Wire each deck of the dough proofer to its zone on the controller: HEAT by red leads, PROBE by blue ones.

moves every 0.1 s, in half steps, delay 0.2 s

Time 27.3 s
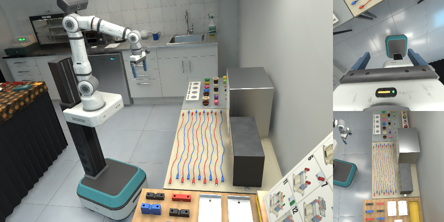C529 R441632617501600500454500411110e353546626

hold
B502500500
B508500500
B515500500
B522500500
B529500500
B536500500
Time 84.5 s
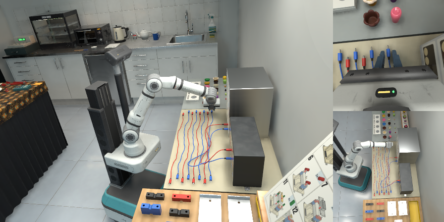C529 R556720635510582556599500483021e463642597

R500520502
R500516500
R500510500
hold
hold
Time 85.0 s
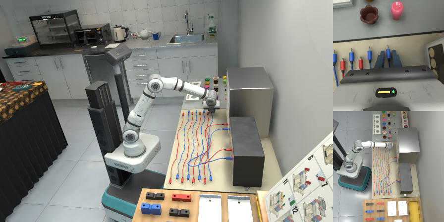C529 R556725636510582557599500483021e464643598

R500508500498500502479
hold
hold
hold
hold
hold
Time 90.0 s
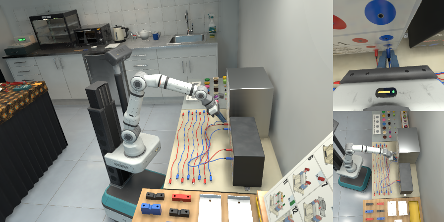C529 R565701564556582490483500401010e443633588

R520500497
R520502497
R516502497
R516502497
hold
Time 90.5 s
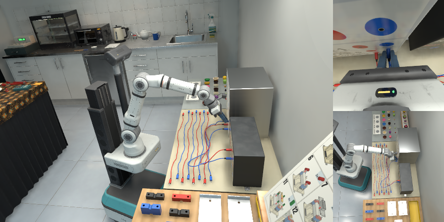C529 R568701563555583490483500401010e446634587

hold
R506500498
R498498500
R496498500
hold
hold
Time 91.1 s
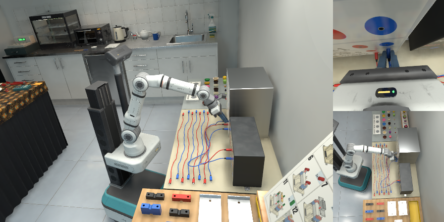C529 R568701563556582490483500401010e446634587

R496498500500500500510
hold
hold
hold
hold
hold
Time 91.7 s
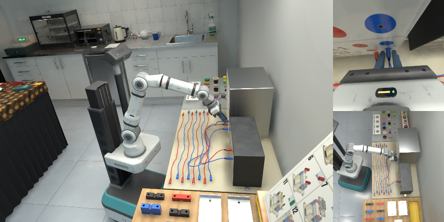C529 R567701563556582490483500401020e445634587

R494494502
R486486501
R476476499500502500500
R468472493500506500500
R463474476500514500500
R462478456500522500500
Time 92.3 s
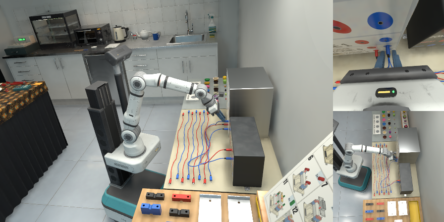C529 R564698563556582490482500402020e442633588

R464488439500530500500
R467496427498534500500
R469500419498536502500
R471500419500538500500
R471502419500538500500
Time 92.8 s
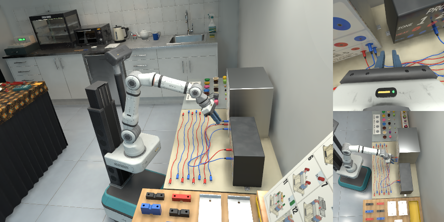C529 R554694549552582476459500409020e435631588

R469502419498538500500
R469502419498538500500
R469500421500538500500
R469500421500538500500
R469500421498536500500
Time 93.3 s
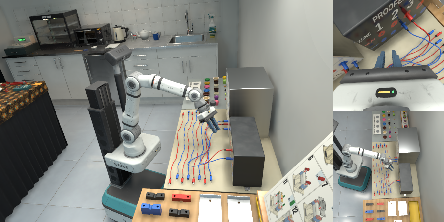C529 R546695527541582460430500428020e436631585

R469502421498536502500
R469502419500538500500
R471504421500538500500
R469504421498538500500
R471506421498538500500
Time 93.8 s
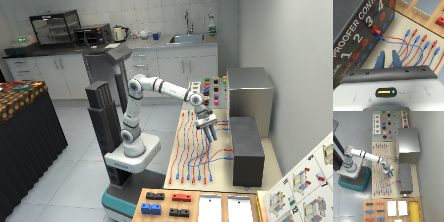C529 R538695506525582449410500456020e441633579

R471512421500538500500
R473528425500536500500
R479542431498536502500
R486560439498536502500
R492574446498534500500
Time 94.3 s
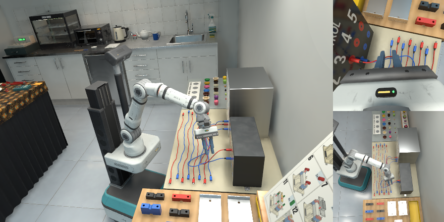C529 R530700485507582443401500489020e448638570

R498572458500526500500
R501560472500520500500
R503540484498512500500
R500522492498506500500
R500506498500502500500
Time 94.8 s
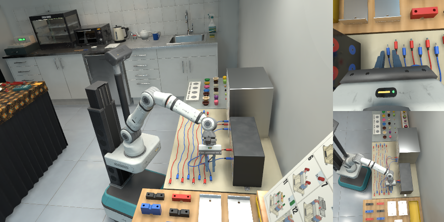C529 R529717474492582443401500514020e459647560

hold
hold
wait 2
R500504496500498500500
R500510492500496500497
R500516488500494500500
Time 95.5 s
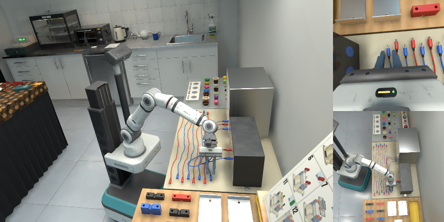C529 R529718473491582443401500515020e461649559

R500520490
R500522494500496500500
R502522498
R500516500
R500510500
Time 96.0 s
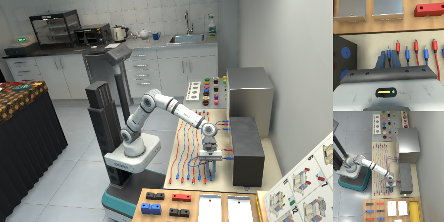C529 R530723471493582443401500512017e461649557

R500504500
hold
hold
R500504500500500500482
hold
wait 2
